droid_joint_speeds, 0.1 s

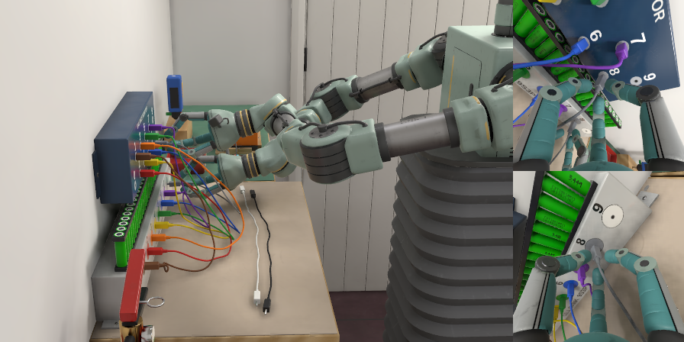R joints 59 37 -88 95 1 -68 -64, 691 -192 58, 97 1 -26, -26 0 -97, 22, tips 0 -19 146, 16 9 147, -17 9 147. L joints 74 -3 -86 76 27 -95 -65, 706 -101 194, 97 1 -26, 26 0 97, 22, tips 0 19 147, 16 -10 146, -17 -9 147. Torso joints 417. Base. Camera 549 1194 635, -2 -93 -37, -100 2 0

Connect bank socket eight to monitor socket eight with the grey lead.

[0.00, 0.00, 0.00, -0.02, -0.01, 0.01, 0.00, 0.86, 0.000, 0.020, -0.003, -0.021, -0.008, 0.002, 0.020, -0.011, -0.001, 0.00, 0.00, 0.00, 0.00, 0.00, 0.00, 0.00, 0.86, 0.000, -0.026, -0.003, -0.020, 0.010, -0.005, 0.026, 0.014, -0.003, 0.000, 0.000, 0.000, 0.00]
